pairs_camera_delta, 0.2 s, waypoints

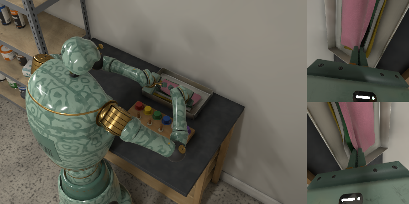R 190 5 1822, 33 20 92, 47 -88 2, 4. L 27 -79 1897, 34 20 92, -47 88 -2, 3. Base. Camera 1413, 0 -66 -75

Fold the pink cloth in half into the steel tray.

R: position x=-2 y=+4 z=+0 rotation rx=-0.1 ry=+0.0 rz=+0.0 grip=+2 | L: position x=-2 y=+4 z=+0 rotation rx=+0.0 ry=-0.1 rz=+0.0 grip=+3 | base forward=+0 left=+0 turn_left=+0.0
